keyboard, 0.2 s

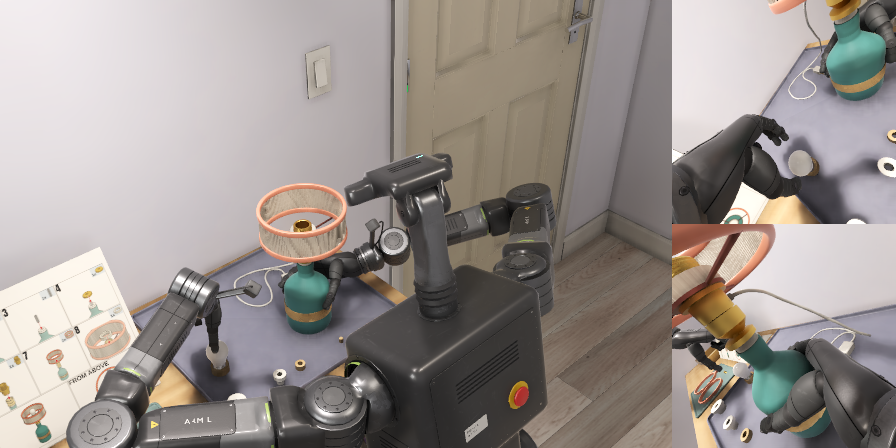R -103 1076 1250, -55 34 -77, -82 -1 58, 96, tips 15 -10 123, 21 104 124, 4 98 126, -13 100 122, -28 106 100. L -276 1051 1113, 0 100 0, 18 0 -98, 59, tips 15 -10 125, 24 -84 126, 6 -84 125, -10 -40 66, -22 -39 60. Base. Camera 1910, -2 58 81, 100 3 0

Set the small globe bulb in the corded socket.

R> x15 L> d1 f12
